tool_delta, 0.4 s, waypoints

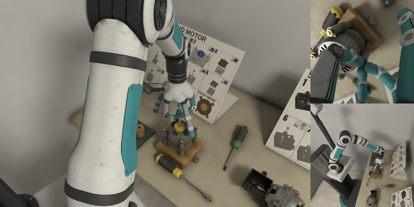R 38 695 588, 1 97 -23, 78 14 61, 5, tips 0 -10 133, 89 -29 145, 7 9 133, -6 8 133, -100 -32 140. Base. Camera 817, -4 73 69, 100 6 0

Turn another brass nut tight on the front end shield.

R500501500500500507495t500519481i500500500m488486485r510485484l500500500 B500500500
